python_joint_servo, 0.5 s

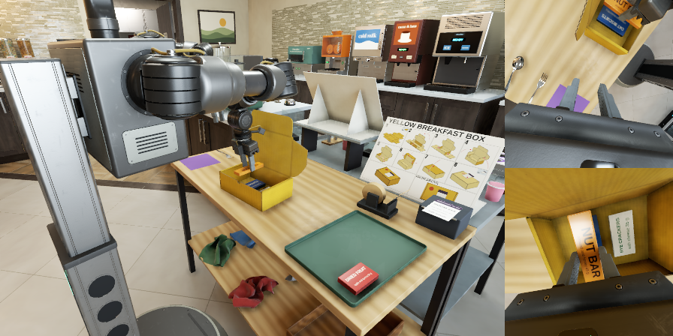R joints 87 -7 -109 82 -71 -11 0, 511 35 889, 18 0 -98, 0 -100 0, 35. L joints 107 42 -110 100 -67 18 -105, 540 264 1043, 1 -24 -97, -97 -25 5, 34. Torso joints 793. Base. Camera -181 -748 1349, 61 68 -41, 73 -68 -2
right.servo_j([1.515, -0.124, -1.902, 1.427, -1.242, -0.192, -0.008])
right.gripper.move(0.035)
left.servo_j([1.867, 0.729, -1.921, 1.749, -1.167, 0.310, -1.832])
left.gripper.move(0.034)
torso.move(0.793)
base.move(0.000, 0.000, 0.000)

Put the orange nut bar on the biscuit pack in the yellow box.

right.servo_j([1.385, -0.154, -1.983, 1.266, -1.134, -0.233, -0.123])
right.gripper.move(0.049)
left.servo_j([1.867, 0.729, -1.921, 1.750, -1.166, 0.310, -1.832])
